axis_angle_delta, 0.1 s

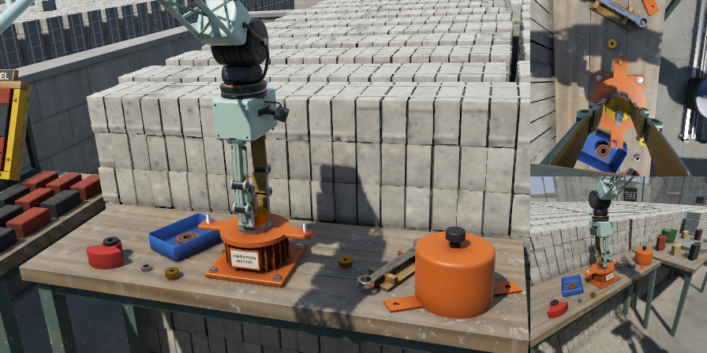R 1015 -61 927, 0 0 -100, -100 10 0, 59. Camera -12 -505 1402, 87 35 -34, 35 -93 -7

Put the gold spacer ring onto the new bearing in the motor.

position: 0.0 0.0 -0.1; gripper: 7.4
